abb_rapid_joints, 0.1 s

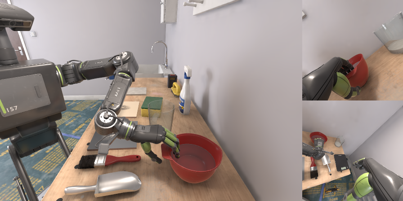R joints 150 25 -89 92 112 -100 69, 355 -58 426, 0 0 -100, 100 0 0, 96, tips 15 -12 123, 21 106 124, 4 106 125, -13 107 122, -28 104 102. L joints 106 28 -124 93 35 -86 116, 642 249 79, 42 33 -84, -66 -52 -54, 45, tips 15 -15 125, 21 -79 126, 4 -73 125, -12 -74 122, -27 -82 109. Torso joints 370. Camera 851 -41 441, -63 65 -42, 72 69 0
T_ROB_R: MoveAbsJ [150.2,25.0,-89.1,92.2,111.6,-99.7,69.2], vmax, fine, tool0;
T_ROB_R: g_MoveTo 96.0;
T_ROB_R: Set_thumb [14.9,-12.0,123.1];
T_ROB_R: Set_index [21.1,105.6,124.2];
T_ROB_R: Set_middle [3.9,106.3,125.3];
T_ROB_R: Set_ring [-12.6,106.7,121.6];
T_ROB_R: Set_little [-28.2,104.4,102.2];
T_ROB_L: MoveAbsJ [105.5,28.0,-123.8,92.5,34.9,-85.8,116.4], vmax, fine, tool0;
T_ROB_L: g_MoveTo 45.5;
T_ROB_L: Set_thumb [15.4,-15.4,124.5];
T_ROB_L: Set_index [20.8,-78.5,125.7];
T_ROB_L: Set_middle [4.3,-73.2,125.3];
T_ROB_L: Set_ring [-12.3,-73.6,121.5];
T_ROB_L: Set_little [-27.3,-81.6,108.9];
Set_torso [370.2];

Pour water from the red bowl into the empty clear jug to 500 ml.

T_ROB_L: g_MoveTo 37.2;
T_ROB_L: Set_thumb [15.4,-19.4,124.5];
T_ROB_L: Set_index [20.8,-72.5,125.7];
T_ROB_L: Set_middle [4.3,-68.2,125.3];
T_ROB_L: Set_ring [-12.2,-68.6,121.5];
T_ROB_L: Set_little [-27.3,-75.6,108.9];
